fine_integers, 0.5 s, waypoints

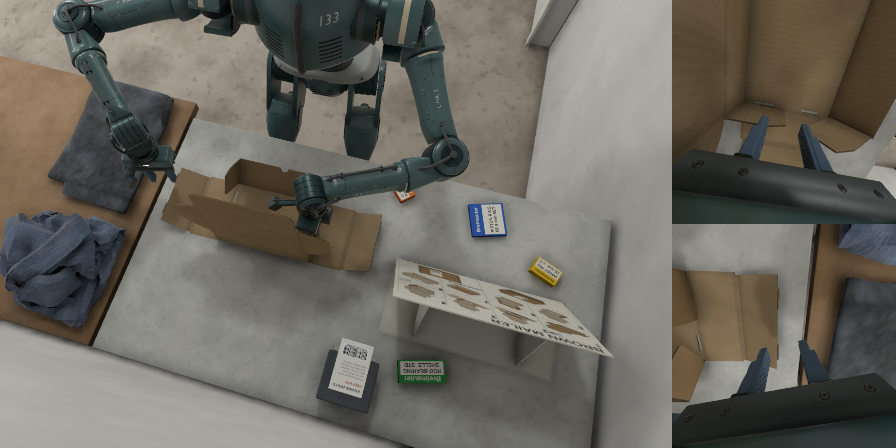R 412 -326 891, 4 -2 -100, 21 -98 3, 41. L 459 88 884, -1 -1 -100, -100 8 1, 42. Base. Camera 807 235 1951, -32 -9 -94, -21 98 -2
41219,-32577,89075,30976,3229,659,4055,45890,8808,88445,21186,-23046,38,4206,0,0,0

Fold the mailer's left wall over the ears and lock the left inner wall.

39183,-25378,92348,26552,13295,2354,6750,45860,8898,87853,21133,-22963,-125,4243,7,-1,0
